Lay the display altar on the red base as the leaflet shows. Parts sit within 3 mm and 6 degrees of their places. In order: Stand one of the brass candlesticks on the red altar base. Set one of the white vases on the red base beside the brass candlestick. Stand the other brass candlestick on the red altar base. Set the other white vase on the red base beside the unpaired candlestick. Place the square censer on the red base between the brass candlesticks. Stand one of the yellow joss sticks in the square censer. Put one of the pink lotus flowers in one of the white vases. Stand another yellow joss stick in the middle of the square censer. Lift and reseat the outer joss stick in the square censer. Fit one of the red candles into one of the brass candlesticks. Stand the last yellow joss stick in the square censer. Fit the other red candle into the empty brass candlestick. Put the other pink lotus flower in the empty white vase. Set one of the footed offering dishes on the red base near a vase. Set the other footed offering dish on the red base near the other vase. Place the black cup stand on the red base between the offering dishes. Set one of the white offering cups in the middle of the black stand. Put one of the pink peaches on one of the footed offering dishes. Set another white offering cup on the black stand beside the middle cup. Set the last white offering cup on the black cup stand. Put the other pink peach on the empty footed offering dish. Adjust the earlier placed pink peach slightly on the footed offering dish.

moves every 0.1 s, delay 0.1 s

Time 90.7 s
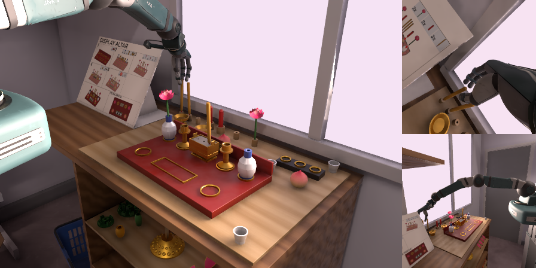C525 R487586559503600506539494592020t515529625i524565625m507565625e445504451

R500511500t500504499i500499500m500498500
Rt500501500i500498500
Rt500499500
Rt500503500i500495500m500495500
Rt500504500
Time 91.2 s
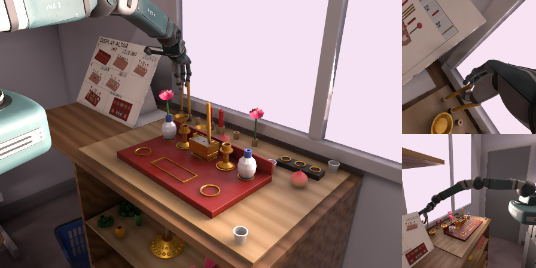C525 R487589559503600506539493592016t515531624i524563625m507563625e446507452

Rt500504500i500495500m500495500
Rt500504500i500495500m500495500
Rt500504500i500495500m500495500
Rt500504500i500495500m500495500
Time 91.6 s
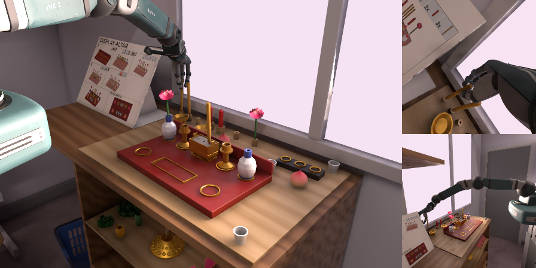C525 R487589559503600506539493592005t515536624i524557626m507556626e446507452

Rt500501499i499498499m500499499
Rt500503499
R500499500t501503499
R500491500
